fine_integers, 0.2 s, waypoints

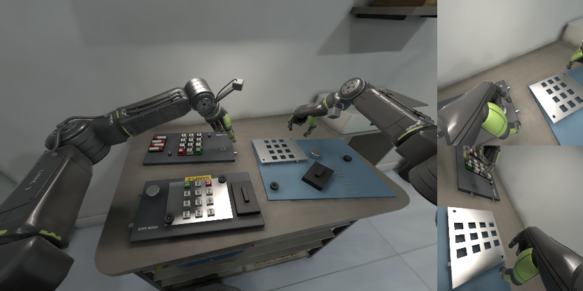R 685 -208 90, 10 -4 -99, 53 85 2, 29, tips 15 16 124, 15 77 126, 6 43 74, -10 40 66, -21 39 60. L 577 49 114, -7 -48 -87, -96 -21 20, 28, tips 15 -17 124, 15 -77 125, 6 -43 74, -10 -40 66, -21 -39 60. Base. Head 10 41. Camera 107 15 468, 74 14 -65, 18 -98 0
68510,-20845,8974,8355,29160,-175,2867,1509,1641,12417,1527,7673,12566,618,4344,7417,-950,4000,6598,-2131,3886,5984,57665,4940,11427,21247,-16280,3329,2780,1549,-1732,12444,1536,-7673,12531,643,-4350,7382,-956,-4001,6616,-2081,-3939,5957,0,0,0,1793,7096

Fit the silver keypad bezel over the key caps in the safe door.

68505,-20841,9012,8355,29152,-190,2846,1529,1678,12455,1538,7707,12573,616,4343,7447,-951,4000,6610,-2146,3890,6010,58339,2323,11464,21947,-16693,3469,2814,1560,-1701,12447,1538,-7690,12533,592,-4381,7396,-967,-4081,6579,-2059,-3939,5964,-1,-1,1,1787,7096
